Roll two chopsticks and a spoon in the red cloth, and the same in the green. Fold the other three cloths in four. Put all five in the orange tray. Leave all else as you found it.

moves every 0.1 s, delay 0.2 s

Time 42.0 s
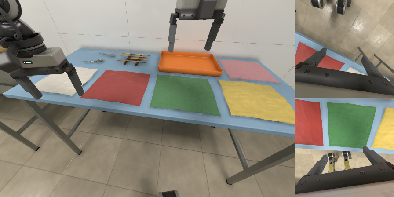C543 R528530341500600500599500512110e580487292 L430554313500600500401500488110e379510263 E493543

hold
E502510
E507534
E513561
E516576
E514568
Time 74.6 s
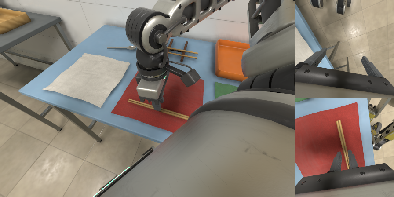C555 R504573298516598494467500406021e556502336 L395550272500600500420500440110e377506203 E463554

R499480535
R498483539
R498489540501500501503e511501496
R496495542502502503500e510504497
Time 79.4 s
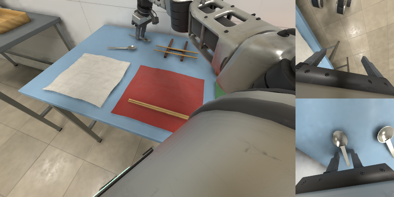C555 R483579415480597516439500420035e521523339 L395549272500600500420500440110e377506203 E463554

R500502500
R500502500
R500502500
R500503500
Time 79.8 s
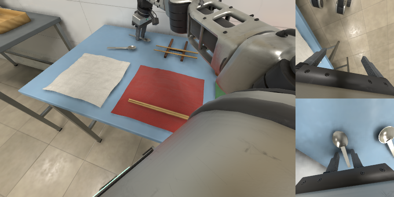C555 R484580415479597516439500420035e520524339 L395549272500600500420500440110e377506203 E463554

hold
R500500500
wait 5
R499500500500500500495
hold
R500500500500500500495
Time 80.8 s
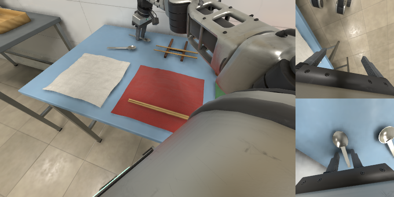C555 R484580415480597516439500421035e520524339 L395549272500600500420500440110e377506203 E463554

hold
R501500500500500500495
hold
R500500500500500500495
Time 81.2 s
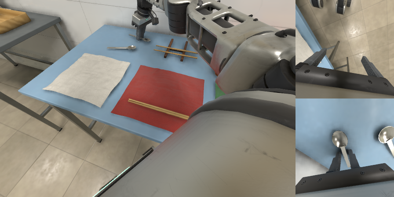C555 R483580415480597516439500421025e519524339 L395549272500600500420500440110e377506203 E463554

hold
R499500500500500500495
hold
R500500500500500500497
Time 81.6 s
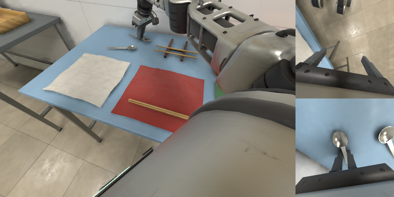C555 R484579415480597516439500421011e520524339 L395549272500600500420500440110e377506203 E463554

hold
R501500500500500500497
R500500500500500500497
R500500500500500500497
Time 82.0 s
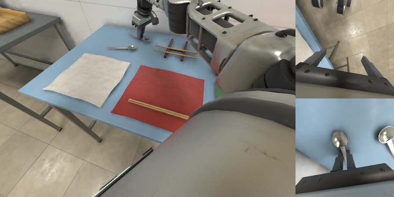C555 R484580415480597516439500420011e520524339 L395549272500600500420500440110e377506203 E463554

R499500500500500500497
R500500500500500500497
R500500500500500500497
R501499500500500500497
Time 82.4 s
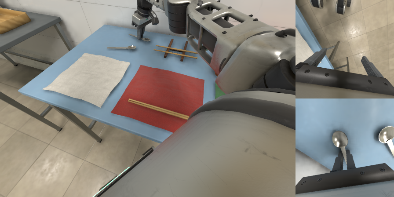C555 R483579415480597516439500421011e519524339 L395549272500600500420500440110e377506203 E463554

R501495500500500500497
R501491499500500500497
R500487498500500500497
R501485498500500500497 L500500500500499500500
